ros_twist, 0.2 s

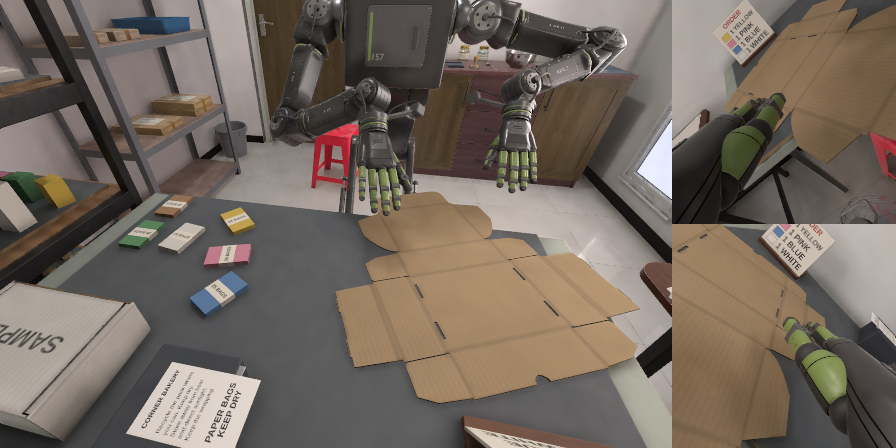R 479 -9 74, 11 1 -99, 98 19 11, 29, tips 55 104 74, 27 143 97, 4 153 102, -17 140 103, -40 123 85. L 366 271 76, 11 -1 -99, -98 17 -11, 30, tips 56 -104 74, 27 -143 97, 4 -153 102, -18 -145 97, -39 -122 87. Base. Camera 1063 -33 437, -79 -11 -61, -13 99 -1

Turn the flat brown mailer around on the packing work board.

right_twist: {linear: {x: 0.007, y: -0.002, z: -0.004}, angular: {x: 0.00, y: 0.00, z: 0.00}}
right_gripper: {position: 0.029}
right_thumb: {thumb_x: 0.000, thumb_y: 0.000, thumb_z: 0.000}
right_index: {index_x: 0.000, index_y: 0.000, index_z: 0.000}
right_middle: {middle_x: 0.000, middle_y: 0.000, middle_z: 0.000}
right_ring: {ring_x: 0.000, ring_y: 0.000, ring_z: 0.000}
right_little: {little_x: 0.000, little_y: 0.000, little_z: 0.000}
left_twist: {linear: {x: 0.006, y: -0.001, z: -0.002}, angular: {x: 0.00, y: 0.00, z: 0.00}}
left_gripper: {position: 0.030}
left_thumb: {thumb_x: 0.000, thumb_y: 0.000, thumb_z: 0.000}
left_index: {index_x: 0.000, index_y: 0.000, index_z: 0.000}
left_middle: {middle_x: 0.000, middle_y: 0.000, middle_z: 0.000}
left_ring: {ring_x: 0.000, ring_y: 0.000, ring_z: 0.000}
left_little: {little_x: 0.000, little_y: 0.000, little_z: 0.000}
cmd_vel: {linear: {x: 0.070, y: 0.145}, angular: {z: -0.34}}
